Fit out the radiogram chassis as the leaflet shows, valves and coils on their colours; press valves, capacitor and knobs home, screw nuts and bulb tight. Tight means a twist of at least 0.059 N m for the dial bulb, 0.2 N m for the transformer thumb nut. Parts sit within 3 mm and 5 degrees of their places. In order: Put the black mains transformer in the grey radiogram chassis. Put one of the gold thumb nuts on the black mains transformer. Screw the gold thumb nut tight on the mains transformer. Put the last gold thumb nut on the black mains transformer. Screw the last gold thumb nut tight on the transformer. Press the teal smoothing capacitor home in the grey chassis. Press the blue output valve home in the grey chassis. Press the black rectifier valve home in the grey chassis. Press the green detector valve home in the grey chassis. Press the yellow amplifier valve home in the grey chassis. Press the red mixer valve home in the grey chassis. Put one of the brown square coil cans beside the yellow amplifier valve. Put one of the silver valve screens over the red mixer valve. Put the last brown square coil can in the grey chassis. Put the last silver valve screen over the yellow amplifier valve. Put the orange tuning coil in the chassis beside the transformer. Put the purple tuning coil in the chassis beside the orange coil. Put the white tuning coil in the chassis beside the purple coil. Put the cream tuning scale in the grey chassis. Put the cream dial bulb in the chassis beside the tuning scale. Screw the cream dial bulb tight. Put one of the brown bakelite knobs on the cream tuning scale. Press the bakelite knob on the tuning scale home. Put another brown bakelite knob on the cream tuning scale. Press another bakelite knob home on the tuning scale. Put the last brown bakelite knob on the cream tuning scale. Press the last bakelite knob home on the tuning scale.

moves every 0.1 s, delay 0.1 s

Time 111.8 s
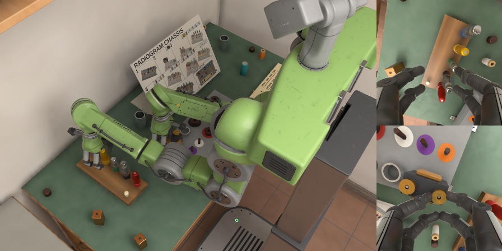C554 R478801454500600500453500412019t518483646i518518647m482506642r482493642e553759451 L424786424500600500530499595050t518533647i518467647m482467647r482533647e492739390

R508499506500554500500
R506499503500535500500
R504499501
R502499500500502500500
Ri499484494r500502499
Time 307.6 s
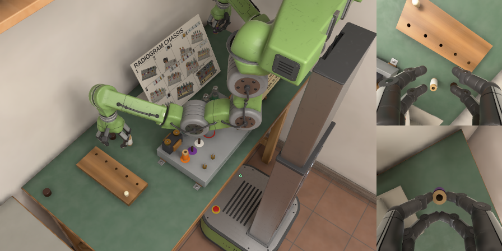C554 R537797613493599514588500548016t518485646i518517646m482505642r482495642e585744540 L433795448501600500401501512042t518529647i518471647m482471646r482528647e508750440

R504497495499499499500t500520490m500483490
hold
hold
Rt501520491i500471486m500484491r500517491
hold
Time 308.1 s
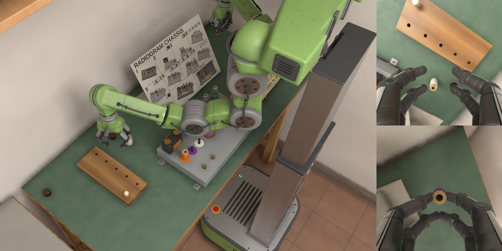C554 R538796611494599513587499550016t518485646i518517646m482505642r482495642e585744540 L433795448500600500401500512042t518529647i518471647m482471646r482528647e508750440

hold
Rt500519491 B495504500
B487511499
Rr500516491 B477520498
B468528498
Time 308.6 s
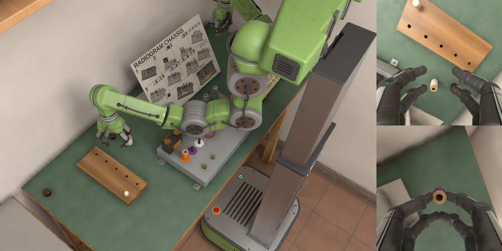C554 R539797608494599512587499549016t519485646i518517646m482505642r482495642e587744533 L434795446501600499401501512042t518529647i518471647m482471646r482528647e510750434

B460534498
B454540497
B451543497
B449545497
B449545497
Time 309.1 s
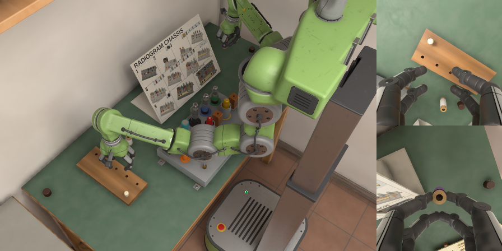C554 R548796579494599513587499549016t519485646i518517646m482505642r482494642e594744504 L441795417500600500401500513042t518529647i518471647m482471646r482528647e516750405

B450544496
B453540497
B459535497
B466529498
B475522498
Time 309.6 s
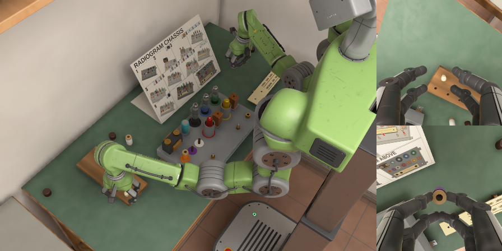C554 R556796548494599513588499548016t519485646i518517646m482505642r482494642e601744475 L448795388500600500401500514042t518529647i518471647m482471646r482528647e522750377

B484514499
hold
hold
hold
hold
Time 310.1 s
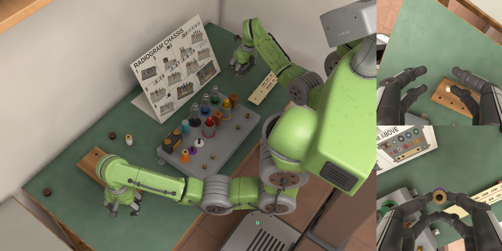C554 R558796542494599513588499547016t519485646i518517646m482505642r482494642e603744470 L449795382500600500401500515042t518529647i518471647m482471646r482528647e523750372

hold
hold
hold
hold
hold
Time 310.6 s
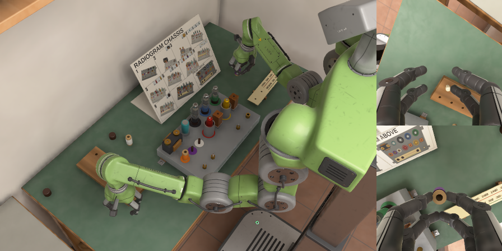C554 R558796542494599513588499547016t519485646i518517646m482505642r482494642e603744470 L449795381500600500401500515042t518529647i518471647m482471646r482528647e523750372

hold
R500496500
R498477497500499500500
R493456493500497500500
R482450486500494500500
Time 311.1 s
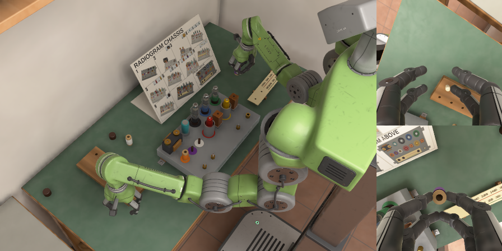C554 R557791542494599513588499548016t519485646i518517646m482505642r482494642e602741470 L449795382500600500401501515042t518529647i518471647m482471646r482528647e523750372

R472456478499490500500e487484502
R463469472499487500500e484492501
R457478469499486500500e481496500
R454486467499485500500e480495499
R455489465499484500500e482493497
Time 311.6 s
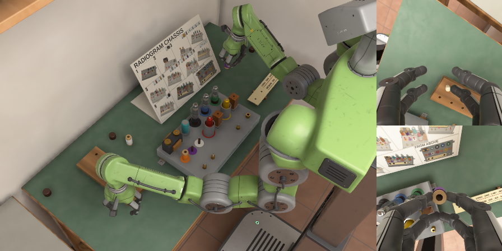C554 R540773529492599511576499564016t519485646i518517646m482505642r482494642e594736469 L449795382500600500401500515042t518529647i518471647m482471646r482528647e523750372

R458491462499483501500e484493494
R461491458499483501500e485495492
R466492454499483501500
R471493451499483501500
R477495448500483502500
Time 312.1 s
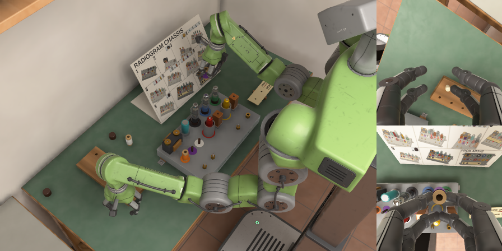C554 R519769508489599507554500584016t519485646i518517646m482505642r482494642e588733464 L449795382500600500401500515042t518529647i518471647m482471646r482528647e523750372

R482496446500484502500
R488497444500484502500e501508482 Le499499500
R493499443499485501500e504508482
R497502443499485501500e506509482 Le499498500
R498505444500485501500
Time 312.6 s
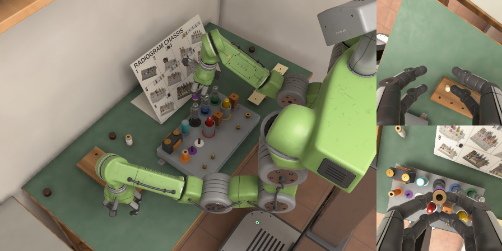C554 R512768479486599504529500596016t519485646i518517646m482505642r482494642e590736454 L449795382501600500401501515042t518529647i518471647m482471646r482528647e523749372

R499515446500486501500
R499524450500488501500
R499535460499490501500
R500542470499492501500
R501543482499495501500
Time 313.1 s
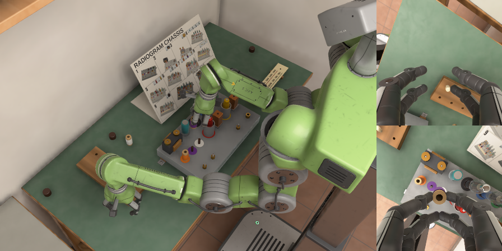C554 R511780455484599502507500600016t519485646i518517646m482505642r482494642e594745448 L449795382501600500401501515042t518529647i518471647m482471646r482528647e523749372

R501538491
R501528497
R501518499
R502508500500500501500
hold
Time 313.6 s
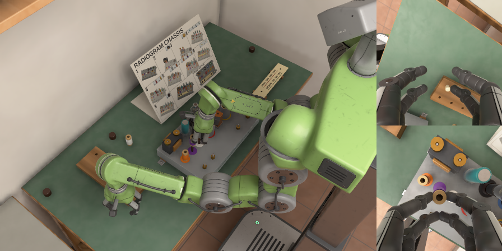C554 R511795451483599500504500600016t519485646i518517646m482505642r482494642e597751447 L449795382500600500401501515042t518529647i518471647m482471646r482528647e523749372

hold
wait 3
R501500501
hold
hold
hold
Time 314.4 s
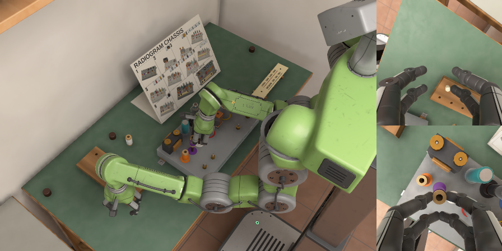C554 R511795451483599501504500600016t519485646i518517646m482505642r482494642e597751447 L449795382501600500401501515042t518529647i518471647m482471646r482528647e523749372

R501501500500499500500
R501504500
R501506501
R501507501
R501505500
R501505500
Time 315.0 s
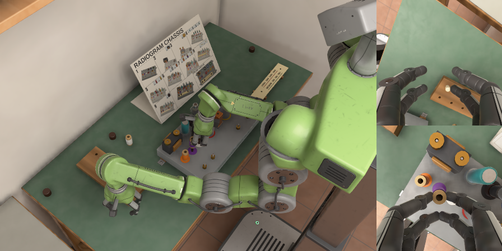C554 R510798451483599500503500600016t519485646i518517646m482505642r482494642e597752447 L449795382501600500401501515042t518529647i518471647m482471646r482528647e523749372

R502505500
R502506500
R502511500
R501516500
R502516500
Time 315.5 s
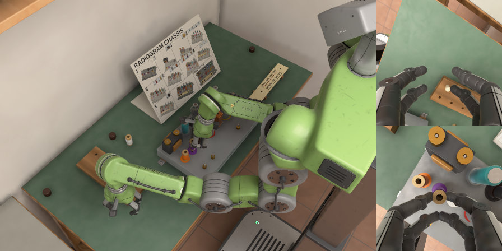C554 R511804451483599500503500600016t519485646i518517646m482505642r482494642e597754447 L449795382500600500401501515042t518529647i518471647m482471646r482528647e523749372

R501511500
R501506500
hold
hold
Rt500514494i500478490m500488494r500513494 L499501518501493502500t500498500i500502500m500502500r500498500
